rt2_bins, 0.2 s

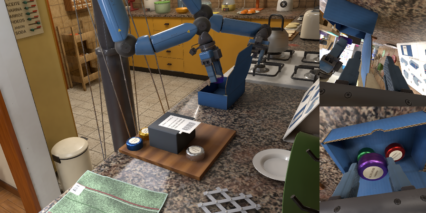R 456 10 104, 31 -1 -95, 2 100 -1, 53. L 545 225 127, 6 -92 -39, 99 12 -12, 44. Base. Camera 921 -1085 542, -52 74 -43, 83 55 -8

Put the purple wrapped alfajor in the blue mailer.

0 126 139 128 128 128 128 116 128 128 128 128 128 128 135 128 128 128
